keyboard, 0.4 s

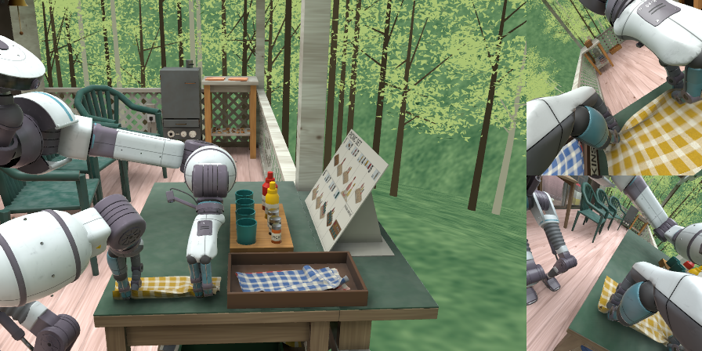R -308 605 997, -1 100 2, -6 -2 100, 0, tips 21 47 154, 30 63 155, 5 59 154. L -137 606 1007, 1 100 0, -5 0 100, 0, tips 19 -51 154, 27 -67 156, 6 -64 154. Base. Camera 633, 0 31 95, 100 -1 0

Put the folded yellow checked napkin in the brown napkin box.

R> a1 r17 w2 L> r18 w2
